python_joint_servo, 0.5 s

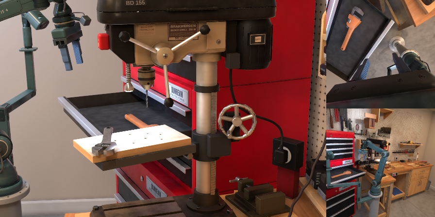R joints -24 -17 96 1 91 43, 239 104 1289, 15 7 -99, -34 -93 -12, 66. Camera 435 -1536 1566, 5 97 -26, 100 -6 -1
arm.servo_j([-0.413, -0.294, 1.683, 0.019, 1.583, 0.752])
arm.gripper.move(0.066)

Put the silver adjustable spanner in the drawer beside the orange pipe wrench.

arm.servo_j([-0.124, -0.358, 1.818, 0.117, 1.430, 0.580])
arm.gripper.move(0.055)
